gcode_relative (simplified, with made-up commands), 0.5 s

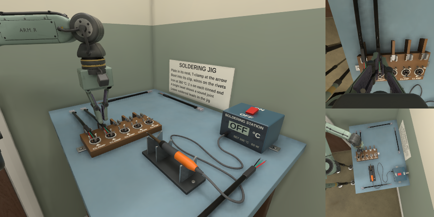R 506 139 62, 0 0 -100, 99 -14 0, 5. Base. Camera 325 -343 283, 62 68 -38, 74 -68 0

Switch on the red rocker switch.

G91 G1 X32.4 Y-33.7 Z35.5 A-0.1 B0.0 C-19.9 S0.6
